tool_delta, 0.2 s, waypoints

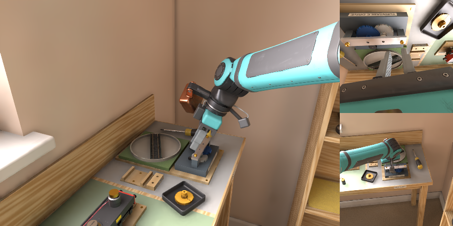R 70 396 657, -41 91 8, -18 1 -98, 23. Camera 494, 0 42 91, 100 1 0

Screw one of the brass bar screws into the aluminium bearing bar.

R498514495470517422500
